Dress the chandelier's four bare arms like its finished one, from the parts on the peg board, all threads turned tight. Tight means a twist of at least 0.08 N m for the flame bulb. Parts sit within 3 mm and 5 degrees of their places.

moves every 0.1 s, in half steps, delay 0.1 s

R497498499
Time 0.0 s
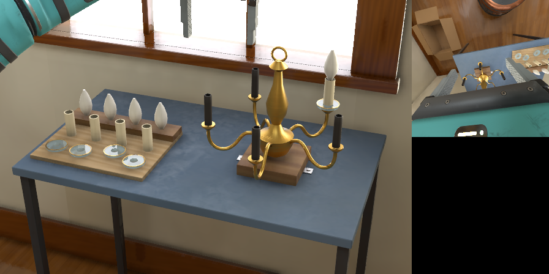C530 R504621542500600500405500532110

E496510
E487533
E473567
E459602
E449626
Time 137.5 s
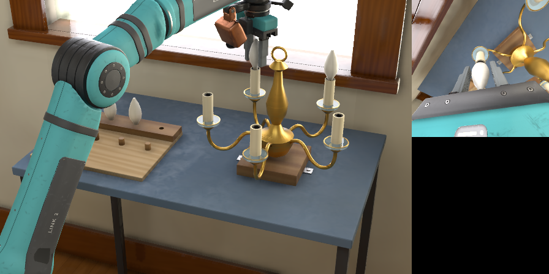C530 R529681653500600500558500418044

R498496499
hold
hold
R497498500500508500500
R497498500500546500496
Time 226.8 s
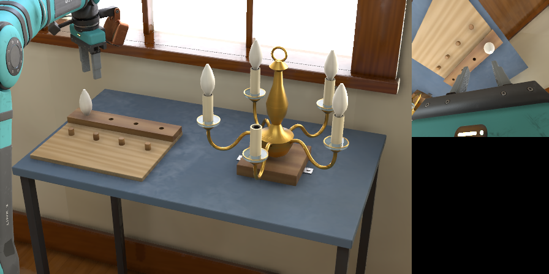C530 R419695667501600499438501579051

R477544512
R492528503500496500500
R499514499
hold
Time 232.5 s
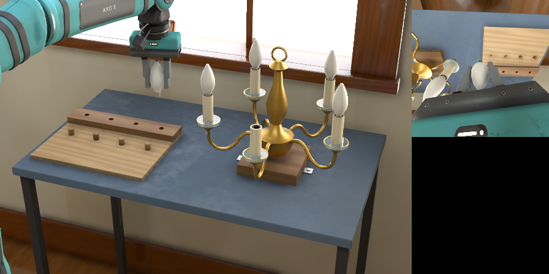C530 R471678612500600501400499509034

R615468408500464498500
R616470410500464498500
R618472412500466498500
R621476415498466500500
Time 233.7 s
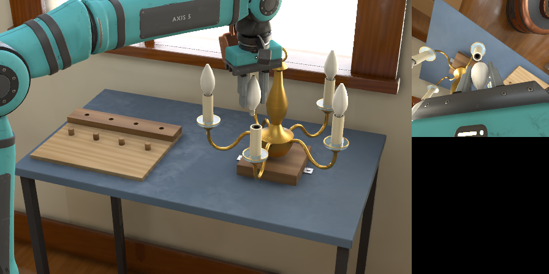C530 R523672575500600501408500460034

hold
hold
R498500499500500500500
hold
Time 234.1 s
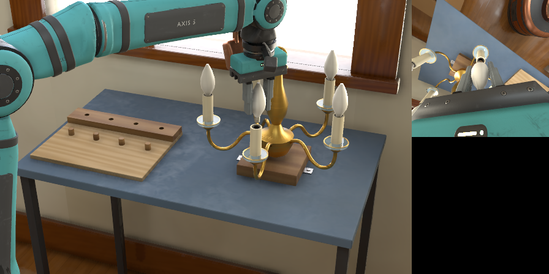C530 R525675575500600500409500458034

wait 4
R496496500
R494496499
hold
hold
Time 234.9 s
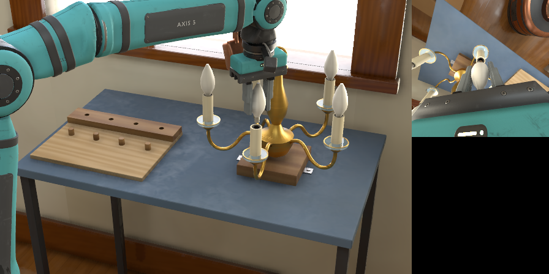C530 R524676575500600500409500459034

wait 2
R497500501
R497502501501500498500
R497506501
R497510501
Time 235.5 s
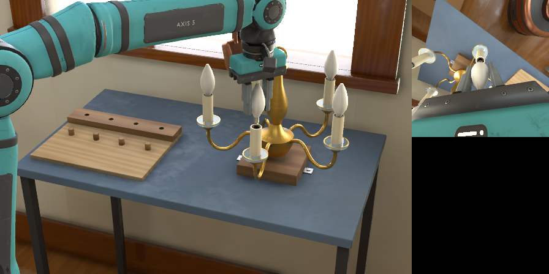C530 R524676575500600500409500459034

R496512500
R496514498
R496512498
R498512499
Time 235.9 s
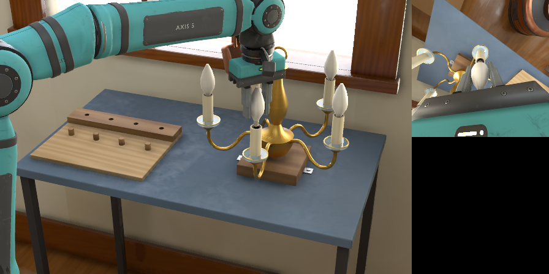C530 R524678575500600500409500459034

R498512499
R498514499
R498512499
hold
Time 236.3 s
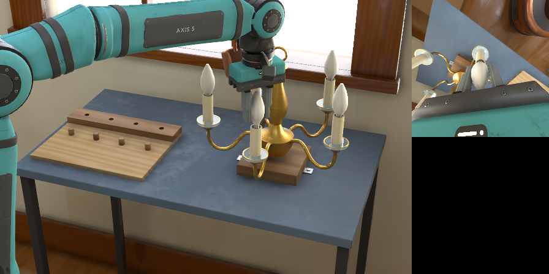C530 R524680575501600500409501459034

R498496499
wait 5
R498498499501544498500
R498498499503588499500
R498498499502626501500
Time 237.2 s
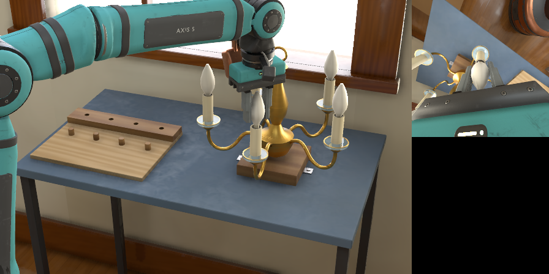C530 R524680575500600500409500459034

R498498499502640501500
R498498498500644500500
R498498498500644500500
R497498499500644500500
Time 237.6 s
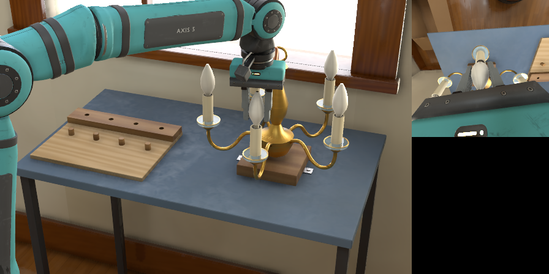C530 R524680575501600500402500520034

R497498499500644500500
R496498498500646500500
R496498499502646501500
R496498498502646501500
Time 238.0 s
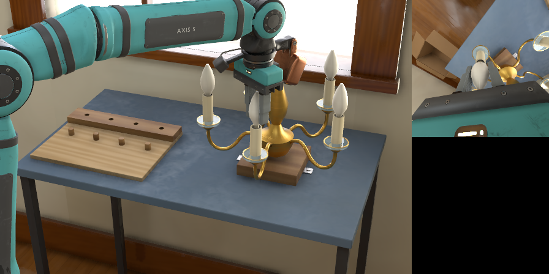C530 R525681575501600500444501583034

R496498499502646501500
R496498500502646500500
R496498498500646500500
R496498499501646502500
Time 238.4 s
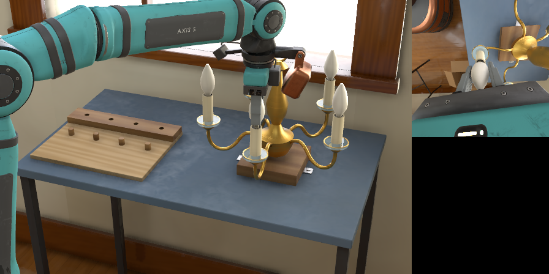C530 R525681575500600500529500596034

R496498500501646502500
R494498499501646502500
R494498501502644501500
R496498500502644501500
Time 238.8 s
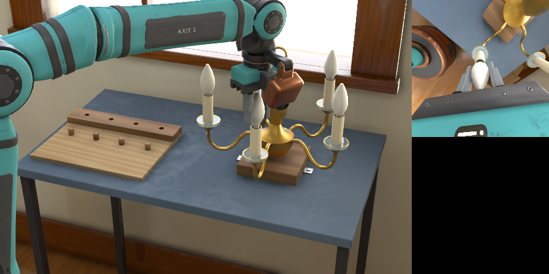C530 R524681575500600500588500548034

R496498501502644501500
R496498502500646500500
R496498500500638502500
R496498501501602502500
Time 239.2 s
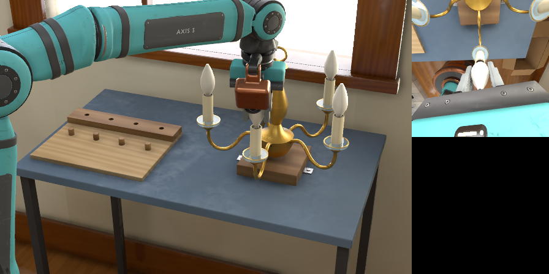C530 R524681575500600501596500473034

R496498502501560502500
hold
hold
hold
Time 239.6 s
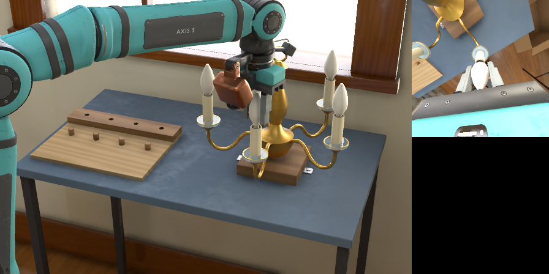C530 R524681575500600500575500434034

hold
R497498500500500500500
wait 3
R497498500500498500510
hold
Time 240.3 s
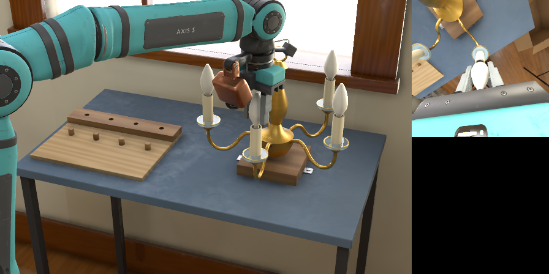C530 R524681575500600500574500432034

hold
hold
R497496497500498500500
R499496499501466499500
R499496499501424499500
